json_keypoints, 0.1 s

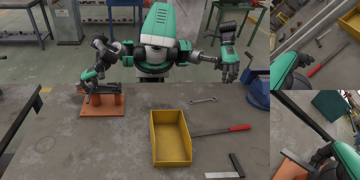R 596 -381 158, -10 -3 -99, -4 -100 3, 6, tips 15 36 124, 24 58 125, 6 58 125, -10 42 56, -22 42 51. L 573 263 231, 0 0 -100, -100 0 0, 96, tips 15 12 123, 21 -106 124, 4 -106 125, -13 -107 122, -28 -104 102. Camera 1269 -168 707, -77 1 -64, 1 100 0
{"right": {"points": [608.7, -377.7, 277.3, 596.9, -368.0, 157.6, 595.9, -394.3, 158.4], "thumb": [15.3, 36.3, 124.0], "index": [23.6, 57.6, 125.0], "middle": [6.2, 57.8, 125.0], "ring": [-10.3, 41.8, 56.0], "little": [-21.8, 41.8, 50.9]}, "left": {"points": [572.8, 262.7, 350.8, 514.6, 262.5, 230.9, 630.6, 262.6, 230.7], "thumb": [15.1, 12.0, 123.1], "index": [21.1, -105.7, 124.2], "middle": [4.0, -106.2, 125.3], "ring": [-12.5, -106.9, 121.5], "little": [-28.1, -104.4, 102.2]}}

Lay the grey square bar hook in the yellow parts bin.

{"right": {"points": [608.4, -377.7, 279.3, 596.6, -370.9, 159.6, 595.8, -390.9, 160.2], "thumb": [18.0, 63.5, 112.3], "index": [21.1, 44.1, 119.6], "middle": [5.4, 44.8, 118.2], "ring": [-10.5, 42.0, 55.9], "little": [-21.4, 41.8, 50.7]}, "left": {"points": [572.6, 262.9, 350.7, 514.4, 262.7, 230.8, 630.4, 262.8, 230.7]}}
